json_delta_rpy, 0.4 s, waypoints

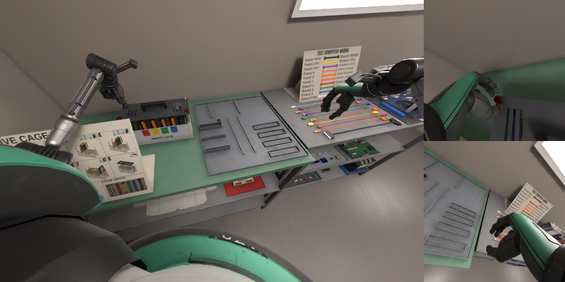R 609 -274 236, 0 -1 -100, 96 27 -1, 28, tips 15 25 124, 24 68 125, 7 68 125, -10 40 66, -21 39 60. L 504 581 188, 0 1 -100, -47 -88 -1, 24, tips 15 -27 124, 23 -66 125, 7 -66 125, -10 -41 65, -21 -39 59. Base. Head 17 49. Camera 85 23 572, 61 19 -77, 28 -96 -1

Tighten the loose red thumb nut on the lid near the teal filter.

{"right": {"position": {"x": 0.4, "y": -0.2, "z": -0.2}, "rotation": {"roll": 0.1, "pitch": 0.0, "yaw": 0.0}, "thumb": {"thumb_x": 0.2, "thumb_y": -0.5, "thumb_z": 0.0}, "index": {"index_x": -0.1, "index_y": -0.7, "index_z": 0.0}, "middle": {"middle_x": 0.0, "middle_y": -0.2, "middle_z": 0.0}, "ring": {"ring_x": -0.1, "ring_y": 0.1, "ring_z": -0.3}, "little": {"little_x": 0.4, "little_y": 0.5, "little_z": -0.3}}, "left": {"position": {"x": 0.1, "y": 1.1, "z": -1.8}, "rotation": {"roll": 0.1, "pitch": 0.0, "yaw": 46.0}, "thumb": {"thumb_x": 0.0, "thumb_y": -2.0, "thumb_z": 0.0}, "index": {"index_x": 0.0, "index_y": -1.0, "index_z": 1.0}, "middle": {"middle_x": 0.0, "middle_y": 0.3, "middle_z": 0.0}, "ring": {"ring_x": 0.0, "ring_y": 1.0, "ring_z": 0.4}, "little": {"little_x": 0.3, "little_y": 0.0, "little_z": 0.1}}, "base": {"forward": 0.0, "left": -0.1, "turn_left": 0.0}, "head": {"pan": 0.0, "tilt": -0.1}}
